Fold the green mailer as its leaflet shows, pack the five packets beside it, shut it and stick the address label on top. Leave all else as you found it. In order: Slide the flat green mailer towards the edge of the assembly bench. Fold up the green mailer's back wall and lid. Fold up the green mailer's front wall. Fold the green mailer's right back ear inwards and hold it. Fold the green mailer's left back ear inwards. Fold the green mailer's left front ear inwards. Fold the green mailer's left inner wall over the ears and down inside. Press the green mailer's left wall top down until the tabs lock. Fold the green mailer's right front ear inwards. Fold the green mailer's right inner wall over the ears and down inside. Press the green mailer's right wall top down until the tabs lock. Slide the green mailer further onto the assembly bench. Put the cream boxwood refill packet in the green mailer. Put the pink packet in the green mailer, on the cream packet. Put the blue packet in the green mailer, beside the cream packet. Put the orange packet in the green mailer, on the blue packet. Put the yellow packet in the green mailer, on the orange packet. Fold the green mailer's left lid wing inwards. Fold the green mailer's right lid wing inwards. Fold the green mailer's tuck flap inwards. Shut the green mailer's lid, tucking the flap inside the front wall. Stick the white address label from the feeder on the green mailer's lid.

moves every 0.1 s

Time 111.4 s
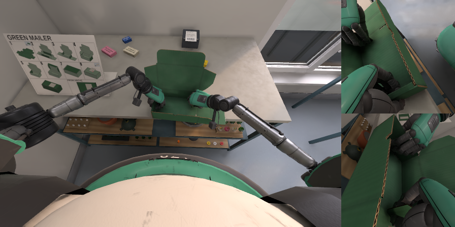C562 R530646341498591540409482536000t515538622i521550625m505549623r488548621l473551608e597586247 L478643335471596504404471500005t515456623i520439622m505435622r488434621l472431609e409575282 E502560

L497517502499500505500
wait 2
Lt506465478i500512497m500501500l500499500
Lt505469482i500509498m500499500r500502500
Lt504472485i500508499m500498501
Lt504474487i500507499m500498501r499501500
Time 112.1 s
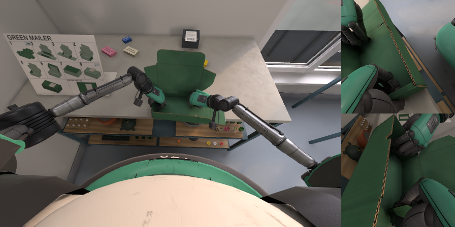C562 R530646341498591540409482536000t515538622i521550625m505549623r488548621l473551608e597586247 L478644335469595504405469500006t515456623i520437623m505433622r488433621l472430609e410575282 E502560

Lt504477488i500507499m500498501
L497511501499499502500t504478490i500507499
Lt503479490i500506499r500502500
Lt503480491
Lm500499501r500502500
hold
L497509501498499500500t503481491
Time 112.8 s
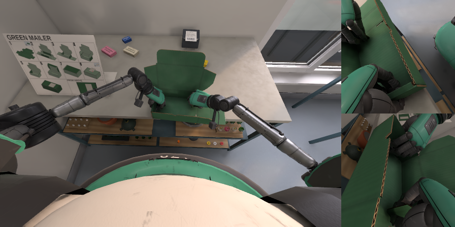C562 R530646341498592540409482536000t515538622i521550625m505549623r488548621l473551608e598586247 L478645335469595504405469500007t514455623i521436624m505431624r487432621l472430609e410576282 E502560

L497506501497500496500
L497503501495500491500
L497502501493499488500t504480491m500501499l500501500
L497503502492498487500i500508498
L497503502491498487500t504482492
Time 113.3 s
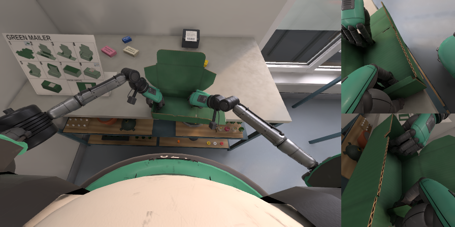C562 R530646341498592540408482536000t515538622i521549625m505549623r488548621l473551608e598586246 L478645335484599496401484501006t515454622i521435624m505431624r487431621l472431609e408576279 E502560

L498503502490498488500i500510497r501504499l500502500
L499503502489498492500t503483492l500502500
L500503503488499495500
L500503503488499498500
L500503503489499501500
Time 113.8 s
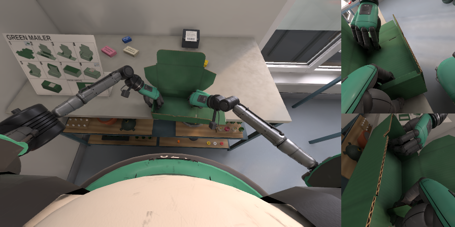C562 R530646341498592540408482536000t515538622i521549625m505549623r488548621l473551608e598586246 L478645335498598478400498501006t514454622i521435624m505431623r488431621l473430609e413577281 E502560

L500504502491499502500t504482492
L500506502t505482492
L500508502
L499509501497498500500l499502500
hold
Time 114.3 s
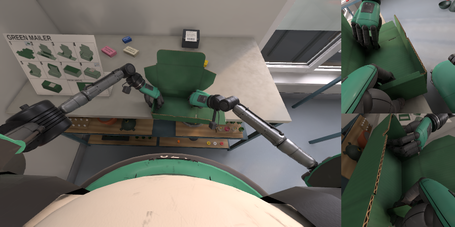C562 R530646341498592540408482536000t515538622i521550625m505549623r488548621l473551608e598586247 L478645335496596473400497502006t514455623i521436624m505431623r488432621l473431609e416577284 E502560

Li499508498
Lt505481491r500502500l499501500
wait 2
L498507501497498497500
L497506502497498493500
L497506502496498491500
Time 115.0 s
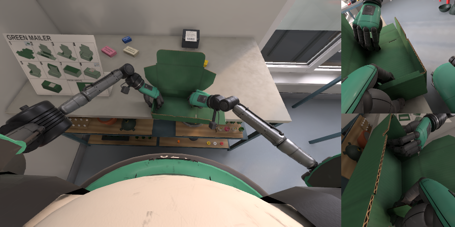C562 R530646341498592540409482536000t515538622i521550625m505549623r488548621l473551608e597586247 L478645335501596472400501503006t514455623i521437624m505431623r488433621l472430609e416578283 E502560

L496507502496497490500t505480491l500502500
L496508502493496492500i500506498
L495509503491495495500r500502500l500502500
L495511504490495497500i500504498
L495512504489494498500t504478490i500505498l499502500
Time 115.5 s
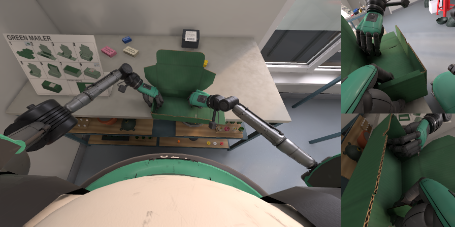C562 R530646341498591540409482536000t515539622i521550625m505549623r488549621l473551608e597586247 L478645336507594466401510506008t514458624i521438624m505431623r488435621l474429609e419578286 E502560

L495513504489493499500
L495514503489493499500t504477490r499499500
L494514503
R499524495
hold
Lr500501500
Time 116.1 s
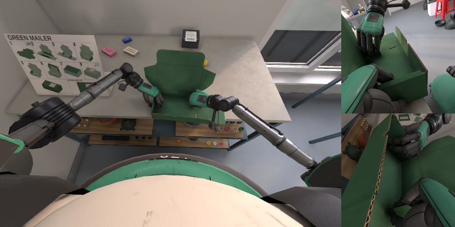C562 R530646342498591541409482536000t515538622i521550625m505549623r488549621l473551608e597586248 L478645336507593464401510506008t514458624i521439623m505431623r487435621l474429609e421578287 E502560

hold
hold
Rt503520492i499486494m500495498r500498499 L494513502494493504500t506466481i500510496m500504499
Rt500501500i500499500m500499500r500499500 L495511501498493508500t507459474i499515494m500506498l499503500
R500521495t500499500i500501500m500501500r500501500l500501500 L496509501501494510500t507459474i499516494m500507498r501504499
R500517494t499501500i499501500 L497507500502495509500m500504499
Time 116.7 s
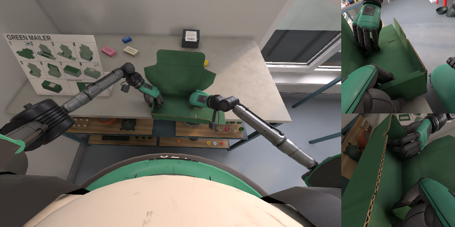C562 R530646341498592540408482536000t514536622i521550625m505550624r488549621l473552608e598586247 L478645335497596471400499504004t514454623i521437624m505434623r488433621l473431609e417577285 E502560

R499506492t501501499i500502500r500501500 L498506500504496509500i500518493r500506499l500502500
R498494489496500499500t501500500i500505501m500502500r500502500l500502500 L498505500505497509500m500505499r500506498l500502500
R497482488493504500500t503494500i500512499m500509500r499511500l499508500 L497505500503498506500
R497470488488509501500t503487501i500523498m500515501r500517501l499513501 L497505500
R497461485482515501500t502483501i500520499m500516501r500517500l500516501
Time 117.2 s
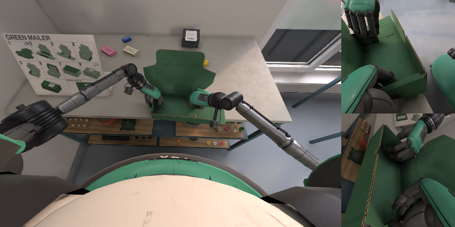C563 R529639334500595530411487543015t515529623i520559625m505558624r487559621l472559609e599585243 L477645334490597476401490502004t514454623i522437624m505434623r488432622l473431609e414576282 E502560

R497456482479518502500t500496501i500505500m500505501r501505500l500506501
R492457479480521503500t499499501i500499501m500503501r500503500l500505500
R484464477485522504500t499504501l500502500
R469479474496524507500t500504500
R459491474506524508500
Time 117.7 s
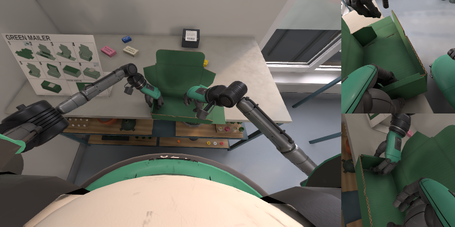C563 R520621320496600506437493578027t515525624i521567625m505567625r487568622l472569609e596588240 L477645334490596476400490502004t514454623i522437624m505434623r488433621l473431609e414576282 E502560

R469497482507516505500t500502500e487511481
R486498493504506502500e510492507
Re524481522 Ll501502500
Re525478525
Re522477525 Le498498501
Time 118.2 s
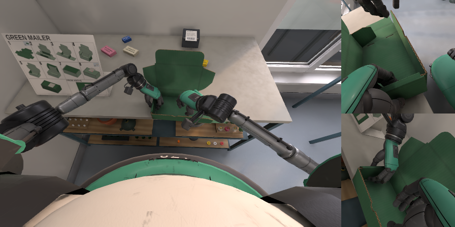C563 R514620317494599512446487583026t515526624i521567625m505567625r487568622l472570609e599585242 L477645334490596476400490502004t515454623i522437623m505434623r488433621l473432609e414576282 E502560

Re519476524
Re516477522
Re513477521
Re511477521
R496501498500502501500t500503500i500498500m499498500r500497500l500498500e505484517
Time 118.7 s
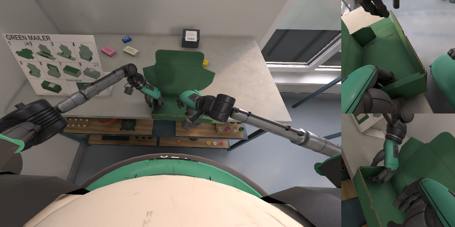C562 R514620317494599512446486583026t515526624i521567625m505567625r487568622l472570609e607573254 L477645334490596476400490502004t515454623i522437623m505434623r488433621l473432609e414576283 E502560

R477502489505512503500t500507498i500497499e486514505
R458503482511521506500t500502500i500498500
R450505484514527506500t500507498i500497499m500498499
R451509492515528504500t501512497i500494499m501497499
R452513497515529502500t500501500i501500500m500499500e422541488
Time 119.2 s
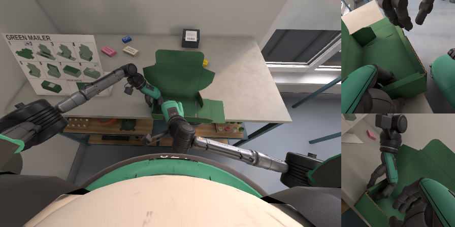C562 R493623313495594535483465592010t516537622i521561624m504563624r487565622l472568609e587591251 L477645335490597476400490502004t515454623i522437623m505434623r488433621l473432609e414576283 E502560

R455515499514526501500t500503500i500498500m500499500e424529492
R463516502509517501500t499491502i500504501m500502500e444514500
R475518505504507500500m500502501e466505506
R488512506501502500500e485500506
Rt500497501 Lt507462475i498519493m500506497l501502499
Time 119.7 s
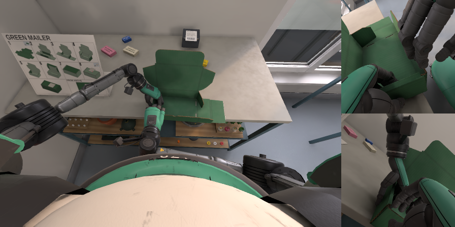C563 R480630314503589545503455589021t515530624i521565625m504565626r487565622l472568609e562599251 L477645334490596476400490502004t515454623i522437623m505434623r488433621l473432609e414576283 E502560

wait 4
R500500500 Lm500506498l501500500
hold
hold
R500500501t500501500m500498499r500499500l500499500
R499499508502500501500t500504500i500496500m500495499r500496500l500495500
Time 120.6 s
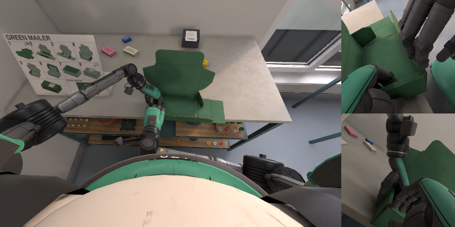C562 R480630315503589545503455589021t515529624i521565625m504564625r487565622l472567609e562599251 L477645334490596476400490502004t515454623i522437623m505434622r488433621l475432609e414576283 E502560

R498498516503500501500 Lt507463477i498518494m500505499l499500500
R498499517t500504499i500499500m500499500 Lt507465479i498517495r501505499
R499500513t501513496i500495498m500497499 Lt506469482i498514496m500504499
R500502509t500503499i500499500m500500501 Lt505476487i499510497m500502499r500504499
R501503506t501508498i500495499m500498500 Lt504482492i499507498m500499500r500503499
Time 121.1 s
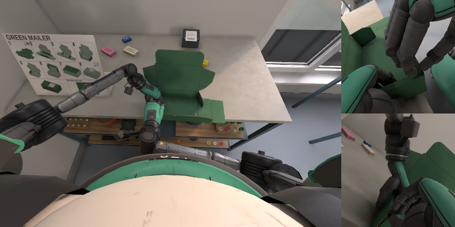C562 R479630321502588547503453588008t515537623i521560625m504560625r487561622l472563609e561598254 L477645335490597476400490502004t515454623i521436624m505433623r488432622l474431609e414576283 E502560

R501505504t501502500i500499500r500495500l500496500 Lt503487494i499505499r500502499l500499500
R501508503m500499499 Lt503489496i499504500m500499501
R500508502t500492502i500503501m500501500r500501500l500501500 Lt503490496
R501510502t500490503 Lt503492497i500504499r500501500l499499500
R501511503t501487504 Lt503493498i500503499
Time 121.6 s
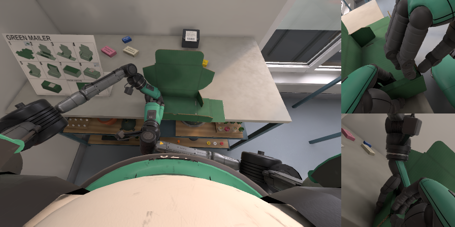C562 R479631322501588548503452588011t515535624i521560625m504560625r487561622l472562609e560598254 L477645335490597476401490501006t515454623i520435625m505432624r488432621l474430609e414576283 E502560

R501511502t501489503r500501500 Lt502495498i500502499m500499500r499500500
Rt500498500i501501501 Lt502496499m499497501
Rt500503499
R502511502i501501501 Lr500500501
Ri501501502 Lt503493497i500503499m500499500
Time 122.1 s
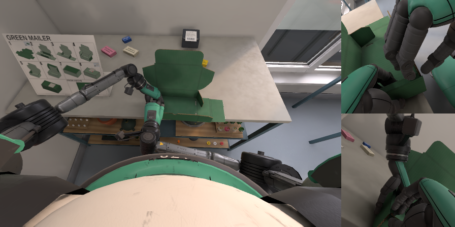C562 R479631322501587549503451587013t515532624i521560625m504560625r487561622l472563609e560598254 L477645335490597476401490501008t515456624i520435625m504430624r487432621l473430609e413576283 E502560

Lt503492497
Lt502491497i500504499
Ri501502501 Lt502490496m500501500
R502514501497500499500
R503515499496500499500 Lt502490496i500505499
R503516499i500502500
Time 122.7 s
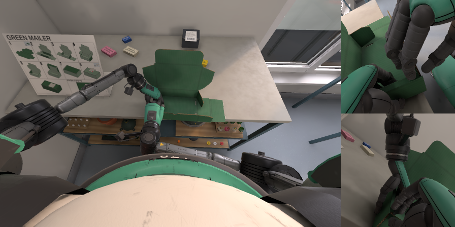C562 R479631321501587549504451587014t515533624i521562626m504560625r487561622l472563609e561598254 L477645335490597477401490501008t515455623i520435624m504430624r488432621l473430609e413576283 E502560

R502517501
Lt502491497i501504499
Ri500497500 Lt502492497
R503516503496500498500i500495500
Lm500499500
Ri501494499 Lt502493497i500503499
Ri501493499
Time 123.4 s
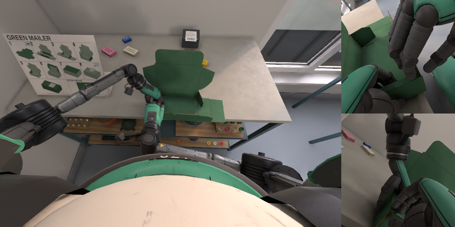C562 R479631321501587549503451587015t515533624i521564626m504560625r487561622l472563609e561598254 L477645335490597477401490501008t515455623i521435625m504429624r488432621l473430609e413576283 E502560

Lt502490496i500505499m500501500
Ri500492499 Lt503482492i499509497m500503499r500501500
L498504500499500501500t505472486i499514495m500506498r500502500l500501500
Ri500491498 Lt506465480i499518494m500507498r500504500l500502500
L499504500i500518493
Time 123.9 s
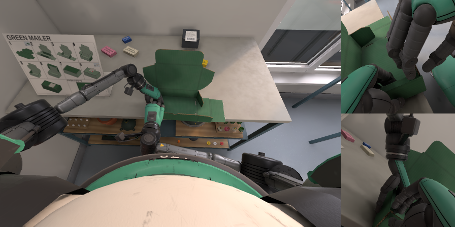C562 R479631321501587549503451587014t515533624i521563626m504560625r487561622l472563609e561598254 L477645335490597477401490501005t514454623i520436624m504432623r487432621l473430609e413576283 E502560

Ri500491497 Lt507465477i500520492m501506498r501505499
Ri499490497 Lt507463476i500522492r501506499l500502500
Lt507462475i500522491
Lm500506498r500505499
Ri500489497
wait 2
Ri500488497 L500501502500500500500
hold
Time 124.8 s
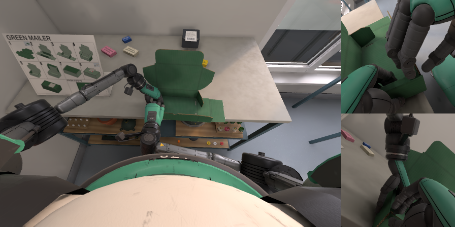C562 R479631321501587549504451587014t515533624i521562626m504560625r487561622l472563609e561598253 L477645335490597477400490502004t515453623i523436624m504433623r488432621l473432609e413576283 E502560

hold
Ri499488497
L500501502500500500500
Ri499487497
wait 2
R503517501493500498500i500492498 Lt506464477m500505499l500502500
R504517500491500497500t500501500i500495498m500499500r500499500l500499500 Lt504473485i498516494m500503499r500503500l500501500
R504517501490500497500t500504499 Lt501490496i499505499m500501500r500501500
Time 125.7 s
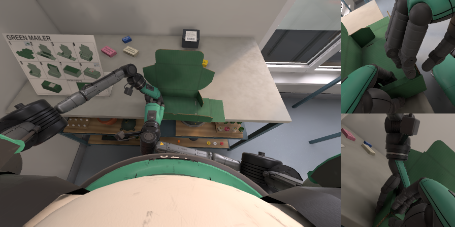C562 R479631321501589546503454588014t515533624i521563626m504560625r487561622l472563609e561598254 L477645335490597478400490502004t515453623i523436624m504433624r488432621l474432609e413576283 E502560

R504517502491500498500t500508498i500491498r500499500 Lt500499500i500501500
R504518503491501499500t501512496i499488497m500497499r500499500 Lt500499500i501501500m500501500
R504519503491501499500t502516494i499485496m500496498 Lr500501500
R504521502492500498500t501511496
R504522501t500504498m500499499r500497500l500498500 Ll500499500
